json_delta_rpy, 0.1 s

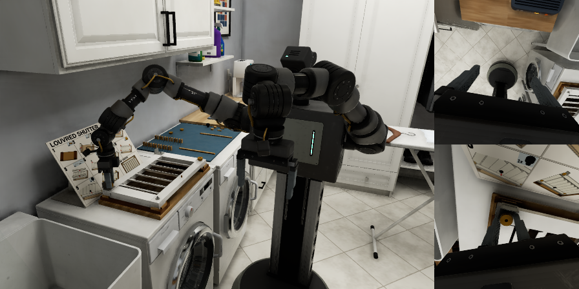R 454 -655 86, 0 0 -100, -84 -54 0, 30. L 606 60 336, 0 0 -100, 0 -100 0, 110. Base. Camera 1215 261 692, -82 -44 -37, -48 88 0

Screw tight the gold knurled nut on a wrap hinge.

{"right": {"position": {"x": -0.4, "y": -0.1, "z": 0.0}, "grip": 0.16}}
